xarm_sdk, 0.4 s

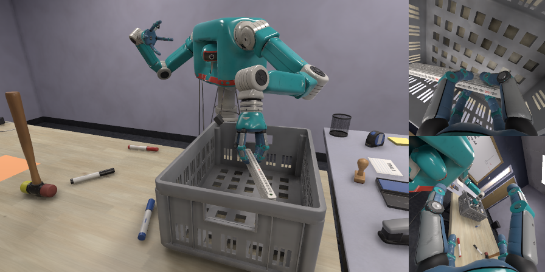R 335 -80 1204, -36 93 -7, 93 36 9, 126, tips 0 -73 123, 72 0 123, 0 72 123, -72 0 123. L 285 684 877, 15 29 -94, 45 -87 -20, 20, tips 0 16 122, 17 0 122, 0 -18 123, -19 0 123. Camera 616 1168 1169, -35 -86 -36, -92 38 -2
right.set_servo_cartesian([334.6, -80.1, 1203.7, 128.5, -83.6, 162.8])
right.set_gripper_position(850)
right.move_thumb(0.0, -72.5, 123.2)
right.move_index(72.4, 0.0, 123.3)
right.move_middle(0.0, 72.4, 123.3)
right.move_ring(-72.4, 0.0, 123.3)
left.set_servo_cartesian([285.0, 683.7, 877.3, -168.1, -15.3, 23.9])
left.set_gripper_position(138)
left.move_thumb(0.0, 16.2, 121.7)
left.move_index(17.2, 0.0, 121.7)
left.move_middle(0.0, -17.7, 122.8)
left.move_ring(-18.5, 0.0, 122.6)

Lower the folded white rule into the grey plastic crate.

right.set_servo_cartesian([334.5, -80.3, 1204.1, 128.0, -83.5, 163.2])
left.set_servo_cartesian([280.2, 678.8, 821.3, -167.6, -15.1, 23.8])
left.set_gripper_position(38)
left.move_thumb(0.0, -2.9, 110.7)
left.move_index(-8.8, -1.0, 107.8)
left.move_middle(-2.0, 15.3, 96.8)
left.move_ring(12.5, -1.0, 100.6)
